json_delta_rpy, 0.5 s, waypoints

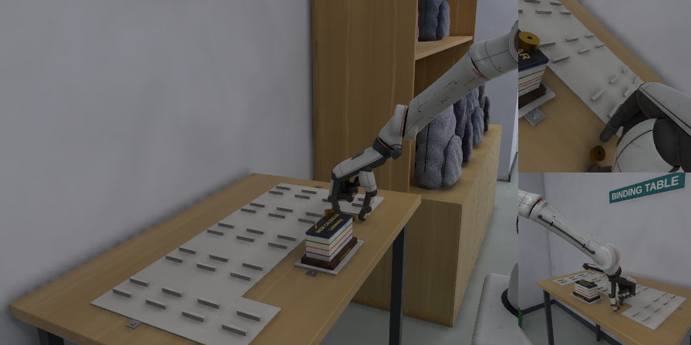R 541 -193 17, 1 1 -100, 98 19 1, 22, tips 21 36 176, 22 97 178, 9 62 105, -14 57 94, -31 55 85. Base. Camera 137 1026 542, 47 -83 -30, -88 -48 -5

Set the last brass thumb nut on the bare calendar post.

{"arm": {"position": {"x": -0.3, "y": 0.6, "z": -0.5}, "rotation": {"roll": 0.0, "pitch": 0.2, "yaw": 0.0}, "grip": 0.08, "thumb": {"thumb_x": 0.3, "thumb_y": 6.5, "thumb_z": 0.7}, "index": {"index_x": 0.2, "index_y": -9.6, "index_z": 0.2}, "middle": {"middle_x": -0.1, "middle_y": -0.1, "middle_z": -0.4}, "ring": {"ring_x": -0.1, "ring_y": 0.0, "ring_z": 0.0}, "little": {"little_x": 0.4, "little_y": 0.7, "little_z": -0.5}}, "base": {"forward": 0.2, "left": 0.5, "turn_left": 0.0}}
